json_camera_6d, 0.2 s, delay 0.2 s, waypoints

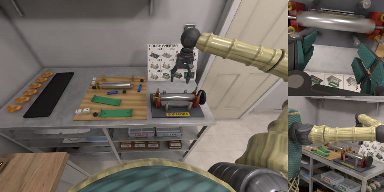R 215 -105 703, 0 70 71, -99 -11 11, 77. Base. Head -19 45. Camera 1498, 0 -70 -71
{"arm": {"position": [0.215, -0.105, 0.703], "rotation": [-0.159, 0.705, -0.691, -0.987, -0.111, 0.114], "gripper": 0.077}, "base": [0.000, 0.000, 0.000], "head": [-0.330, 0.791]}

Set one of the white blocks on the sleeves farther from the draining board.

{"arm": {"position": [0.102, -0.085, 0.697], "rotation": [-0.155, 0.702, -0.695, -0.988, -0.112, 0.107], "gripper": 0.096}, "base": [0.000, 0.000, 0.000], "head": [-0.330, 0.791]}
